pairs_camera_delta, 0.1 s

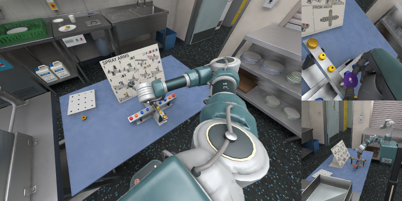R 26 2 632, 0 57 82, 57 -67 47, 14, tips 17 26 107, 18 65 107, 6 45 64, -10 42 57, -21 41 52. Base. Head -35 54. Camera 647, 0 -58 -81

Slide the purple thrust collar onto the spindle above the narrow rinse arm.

position x=+0 y=+9 z=+13 rotation rx=+0.6 ry=-0.5 rz=+0.3 grip=-14 thumb thumb_x=+0 thumb_y=+2 thumb_z=-1 index index_x=+1 index_y=-4 index_z=-2 middle middle_x=+0 middle_y=+0 middle_z=+0 ring ring_x=+0 ring_y=-1 ring_z=+0 little little_x=+0 little_y=+0 little_z=+0 | base forward=+0 left=+0 turn_left=+0.0
